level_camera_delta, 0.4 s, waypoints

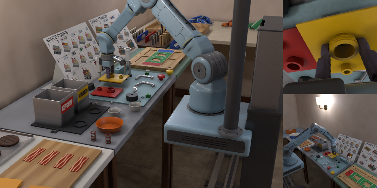R -168 635 1797, 1 100 0, 35 -1 94, 40. Base. Camera 688, 0 38 93, 100 1 0

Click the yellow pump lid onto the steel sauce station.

R469453449500500500461 B500500500
